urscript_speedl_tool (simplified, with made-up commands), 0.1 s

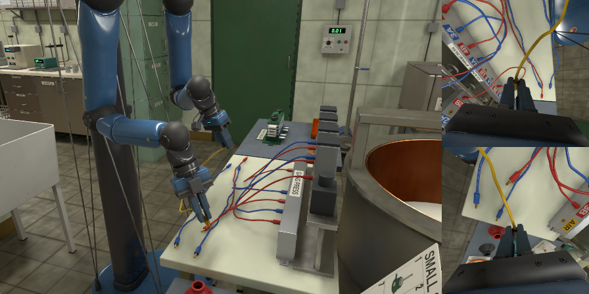R -45 475 703, 31 94 -16, 88 -23 41, 11. L 22 396 1019, 42 90 9, -64 23 73, 11. Base. Camera 584, 0 37 93, 100 0 0

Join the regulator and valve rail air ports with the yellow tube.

right: speedl(in_tool([-0.043, 0.064, 0.019, -0.23, 0.00, -0.44]), a=5)
right: rq_move(255)
left: speedl(in_tool([0.104, -0.186, -0.041, 0.41, 0.16, 0.51]), a=5)
left: rq_move(255)
set_base([0.000, 0.000, 0.00])
